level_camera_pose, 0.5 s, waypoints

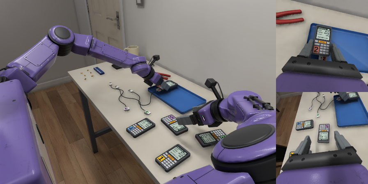R 163 426 553, -51 59 63, 78 0 63, 80. L 110 480 889, 58 72 38, 54 1 -84, 59. Camera 1299, -2 50 86, 100 4 0
R541607388449559563578500563080 L527620472558572538554501416059

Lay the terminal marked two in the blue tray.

R541606388449559563578500563080 L527624472559571538554501416049
